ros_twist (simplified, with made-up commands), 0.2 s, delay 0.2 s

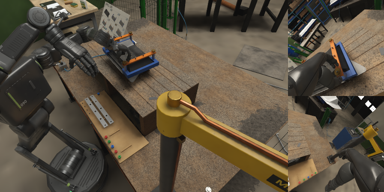R 431 71 639, 0 0 -100, 100 0 0, 96, tips 15 -12 123, 21 106 124, 4 106 125, -13 107 122, -28 104 102. L 407 459 400, 0 0 -100, -54 -84 0, 36, tips 15 -21 124, 23 -72 125, 6 -73 125, -10 -41 59, -22 -40 54. Base. Camera 885 -399 1090, -27 63 -73, 94 33 -5

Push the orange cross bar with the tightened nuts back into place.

right_twist: {linear: {x: 0.000, y: 0.000, z: 0.000}, angular: {x: 0.00, y: 0.00, z: 0.00}}
right_gripper: {position: 0.096}
right_thumb: {thumb_x: 0.000, thumb_y: 0.000, thumb_z: 0.000}
right_index: {index_x: 0.000, index_y: 0.000, index_z: 0.000}
right_middle: {middle_x: 0.000, middle_y: 0.000, middle_z: 0.000}
right_ring: {ring_x: 0.000, ring_y: 0.000, ring_z: 0.000}
right_little: {little_x: 0.000, little_y: 0.000, little_z: 0.000}
left_twist: {linear: {x: 0.002, y: -0.001, z: -0.001}, angular: {x: 0.00, y: 0.00, z: 0.00}}
left_gripper: {position: 0.035}
left_thumb: {thumb_x: -0.001, thumb_y: -0.005, thumb_z: 0.000}
left_index: {index_x: 0.000, index_y: 0.000, index_z: 0.000}
left_middle: {middle_x: 0.000, middle_y: 0.000, middle_z: 0.000}
left_ring: {ring_x: 0.000, ring_y: -0.003, ring_z: 0.006}
left_little: {little_x: 0.004, little_y: 0.009, little_z: 0.010}
cmd_vel: {linear: {x: 0.000, y: 0.000}, angular: {z: 0.00}}
